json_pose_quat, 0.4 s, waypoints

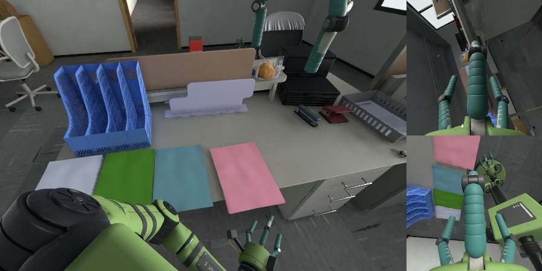R 406 78 1273, 0 0 -100, 0 -100 0, 102. L 407 -24 746, 99 -2 -11, -11 -10 -99, 83. Camera 118 45 1364, 60 39 -70, 55 -84 0
{"right": {"position": [0.406, 0.078, 1.273], "rotation": [0.000, -1.000, 0.000, 0.000], "gripper": 0.102}, "left": {"position": [0.407, -0.024, 0.746], "rotation": [0.445, -0.546, 0.504, -0.500], "gripper": 0.083}}

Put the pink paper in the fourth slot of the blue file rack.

{"left": {"position": [0.458, 0.024, 0.749], "rotation": [0.446, -0.546, 0.504, -0.499], "gripper": 0.054}}
